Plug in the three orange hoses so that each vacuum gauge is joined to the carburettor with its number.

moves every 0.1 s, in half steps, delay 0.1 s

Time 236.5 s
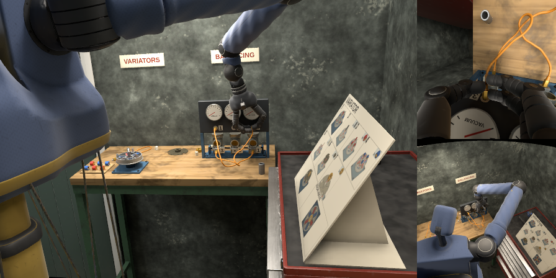C517 R540607624526596512404524514001t500486659i515508660m485512661e557472527

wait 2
Rt500511493i500493495m500489494
Rt500518487i500486491m500483490
Rt500523483i500483488m500478487
Ri500484489
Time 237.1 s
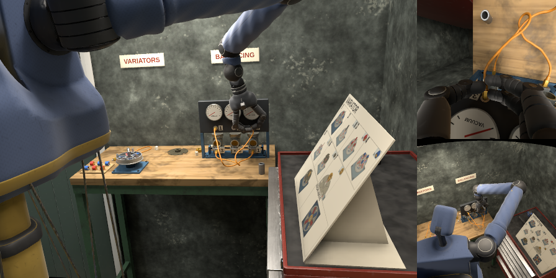C517 R540607624526596512404524514000t500487659i515505659m485513661e557472527

Rt500523483i500485490
Rm500476486
Rt500523482i500484489
Rt500524482
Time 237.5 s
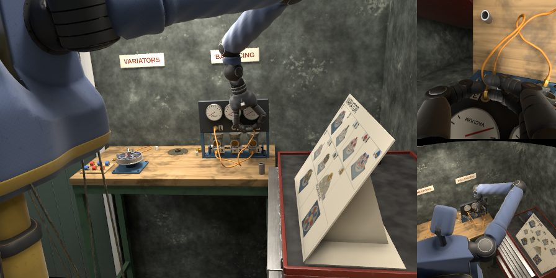C517 R540606624526596512404524514000t500488659i515504659m485513661e557472527

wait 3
R499496504
R498492509
R498490514
R499490517
R499494517
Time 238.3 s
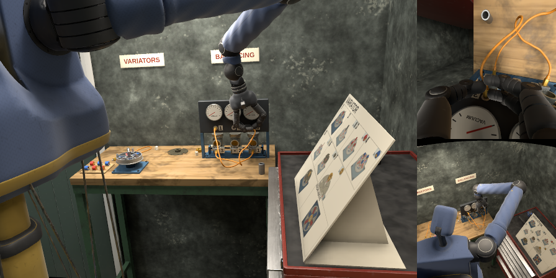C517 R540606625526596512404524514000t500488660i515503659m485512661e556472527

R499494520
R502494523
hold
R502498520
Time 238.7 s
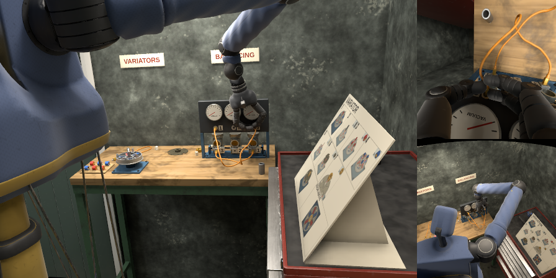C517 R540605625526596512404525514000t500489659i515503659m485513661e556472528

R500498521499504502500
hold
hold
Rt500520485i500486490m500477487
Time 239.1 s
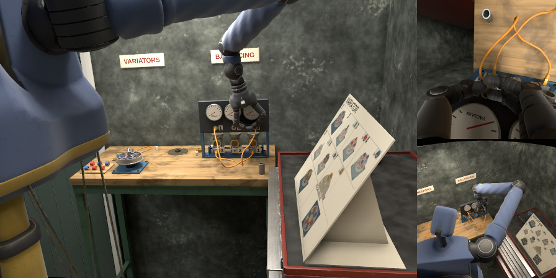C517 R540605625526596512404524513000t500489659i515504659m485512661e556472528

Rt500518487i500487491m500479488
Rt500516489i500489493m500481490
R500496516t500514491i500491494m500483492
R499496510t500512492i500493495m500484493
R497498503t500510494i500494496m500486494
R497498497t500508496i500496497m500488495
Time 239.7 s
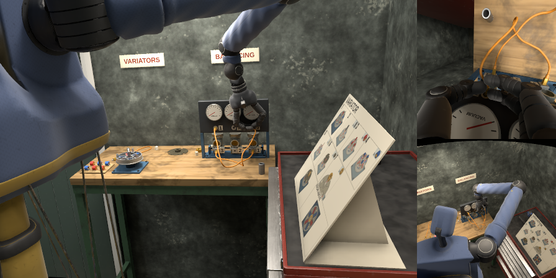C517 R540605625526596513404524513000t500489658i515504660m485512662e556472528

R501494496i500496498
Ri500495498m500492496
Rt500504498i500494497m500491495
Rt500505498
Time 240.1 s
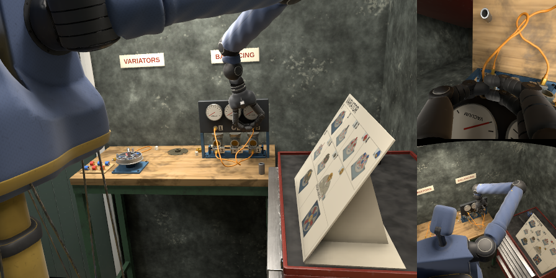C517 R539606625526596513404524513000t500494656i515504659m485508661e557472527

Rt500505497i500493496m500490494
Rt500506497
Ri500492496m500489494
Rt500506496
Rt500507496i500491495m500488493
hold
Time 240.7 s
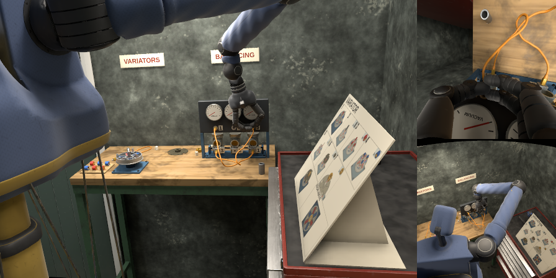C517 R539605625526596512404524513000t500496656i515504659m485508661e557472527

Rt500506497i500492496m500489494
R502496504t500501499i500495498m500491496
R499496510t500498500i500499499m500494497
R500496513t500496501i500500499m500496498e494498510
R503494513t500500499i500498498m500494497
R500496506t500510494i500490494m500487493
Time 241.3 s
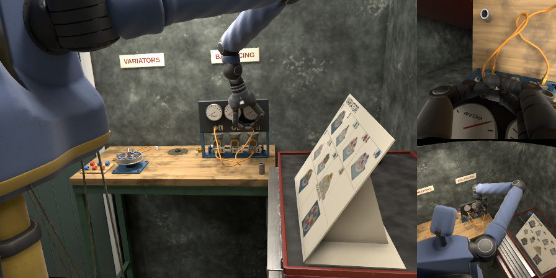C517 R539605625526596512404524513000t500493656i515504660m485507661e556472528

R500496497t500511493m500486492
R500496494t500504496i500496496m500492494
Rt500492502i500508500m500505498
Rt500483503i500517501m500514499
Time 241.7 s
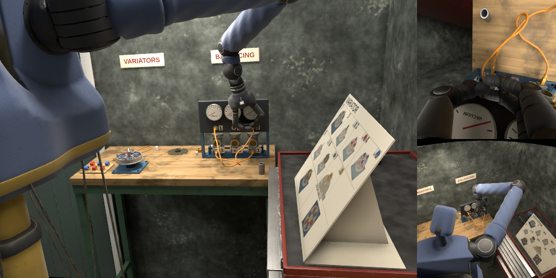C517 R539606625526596513404524513000t500495655i515503659m485506660e556472528

Rt500483504i500517502m500516501
Rm500515501
Rm500510501
Rm500507500
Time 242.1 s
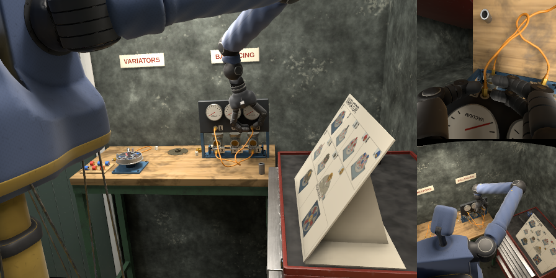C517 R539605625526596512404524514020t500478659i515520660m485521660e556471528

Rm500504500
Rm500501500
R496494499
R491476495m500498501
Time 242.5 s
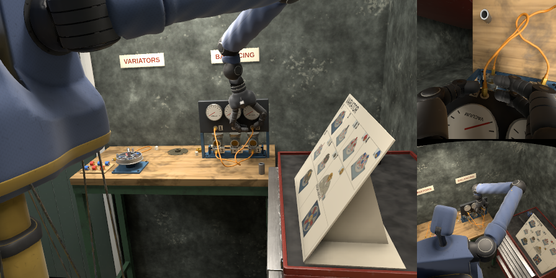C517 R539605625526596512404524514025t500477659i515521660m485527660e556471528

R485454490m500497501
R483446486m500497500
R483452489m500497500
R490472494
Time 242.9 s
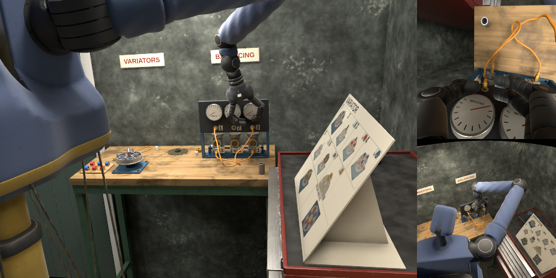C517 R537597623526596512404524514024t500477659i515521660m485524661e557467525

hold
R497498500
hold
R495496496i500501500
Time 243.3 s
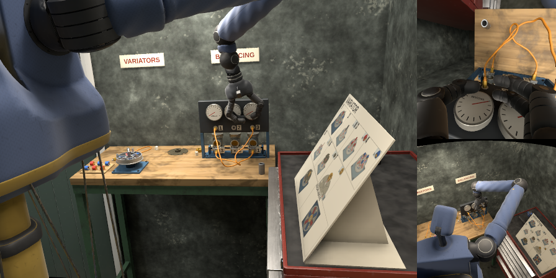C517 R536595623526596512404524515023t500477659i515521660m485522661e557466525

R479486482506498502500e512494473
R460476467513496506500
R448472459513488506500
R444474461513476503500
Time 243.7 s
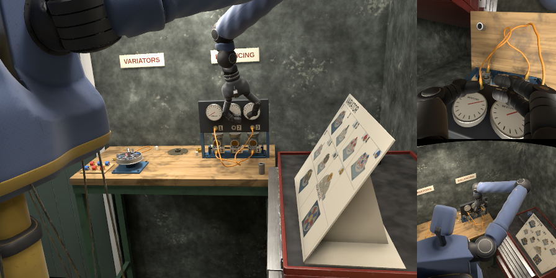C517 R531592618523596518403521513023t500477659i515522660m485522661e559464519

R439480473512468502500
R435488484508466499500e513504469
R430496496505466497500
R424500504500466494500
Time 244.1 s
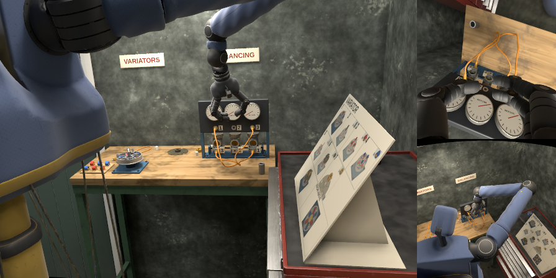C517 R517588613518594530403521491023t500477659i515522660m485522661e563464509

R424502504495464493500e485496537
R425500505495464493500e481494541
R425500505495466493500e482496540
R424500504495466493500e481498541
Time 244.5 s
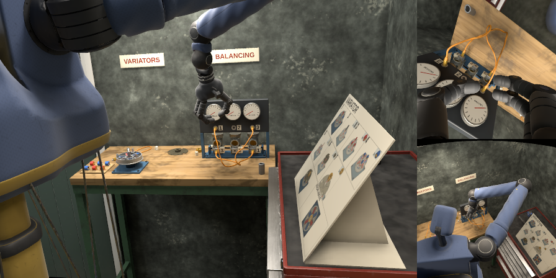C517 R501589614514594532410526465023t500477659i515522660m485522661e559462518

R424500504495464493500e480500543
R425502505498464493500e477498543
R425502508498464493500
R425502508496464492500
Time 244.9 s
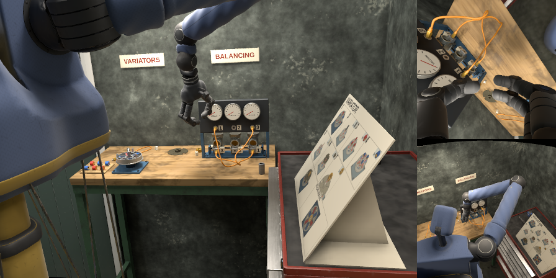C517 R485590616511594533425529441023t500477659i515522660m485522661e554461529

R426502511498466493500
R426504514498466493500e473502545
R429504516498464493500e464498549
R429506519498464493500
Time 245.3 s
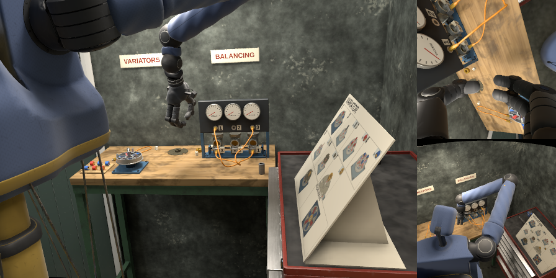C517 R468591619507594534445532423023t500477659i515522660m485522661e546460541

R428506520499466492500
R430508525499466492500
R431510526501464493500e463508544
R431510526501464493500
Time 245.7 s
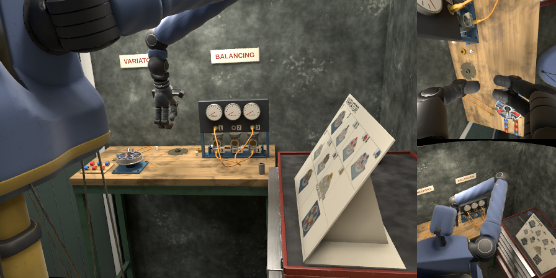C517 R453594624504594534470534411023t500477659i515522660m485522661e536461553

R433508527501466493500
R433508527502466491500
R432508529502464491500e457510542
R430510527502464491500e455506541
